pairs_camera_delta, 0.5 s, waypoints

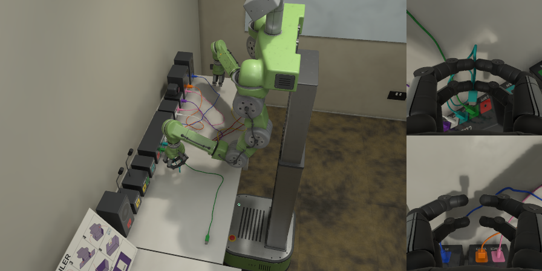R 97 -322 2228, 4 71 70, -23 69 -69, 14, tips 19 -15 131, 18 15 131, -18 15 131, -18 -15 131. L -132 142 1765, 1 68 73, -84 41 -37, 0, tips 19 7 132, 18 -7 132, -18 -9 131, -18 7 131. Base. Camera 2249, -4 -72 -70

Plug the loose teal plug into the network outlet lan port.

R: position x=+0 y=+0 z=+0 grip=+1 thumb thumb_x=+0 thumb_y=+0 thumb_z=-1 index index_x=+0 index_y=+0 index_z=+0 middle middle_x=+0 middle_y=+0 middle_z=+0 ring ring_x=+0 ring_y=-1 ring_z=+0 | L: position x=-31 y=+30 z=+12 rotation rx=-1.3 ry=-32.6 rz=-30.5 grip=+1 thumb thumb_x=+0 thumb_y=-5 thumb_z=-3 index index_x=+0 index_y=+9 index_z=-5 middle middle_x=+0 middle_y=+5 middle_z=-3 ring ring_x=+0 ring_y=-6 ring_z=-3 | base forward=+0 left=+0 turn_left=+0.0
